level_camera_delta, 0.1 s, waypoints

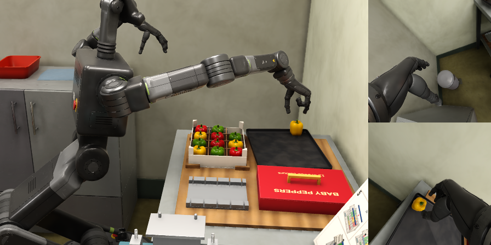R 440 599 1634, -1 100 0, 100 1 4, 31, tips 15 15 124, 15 78 125, 6 43 74, -10 40 66, -22 39 59. L -139 467 2055, 0 100 0, -96 0 -29, 96, tips 15 12 123, 21 -106 124, 4 -106 125, -13 -107 122, -28 -104 102. Base. Camera 1517, 0 37 93, 100 -1 0

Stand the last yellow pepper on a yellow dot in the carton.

R506512500500501499501t500500500i500501500m500500500r500500500l500500500 L499499499500500500500 B500500500
